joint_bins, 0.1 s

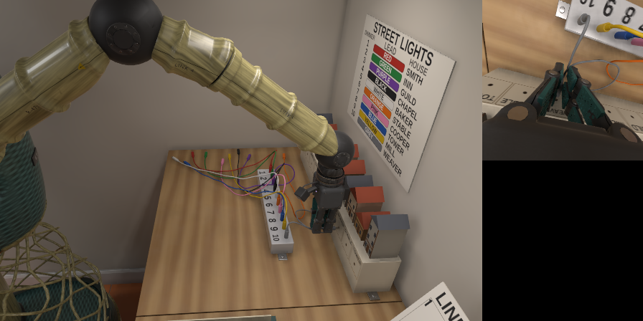R joints 128 12 -3 75 -5 -50 6, 895 -387 85, 2 1 -100, 25 97 1, 10. Torso joints 558. Base. Camera 483 -939 718, 27 79 -55, 95 -32 1

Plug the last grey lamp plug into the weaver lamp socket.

126 128 128 125 128 127 128 1 128 128 128 128
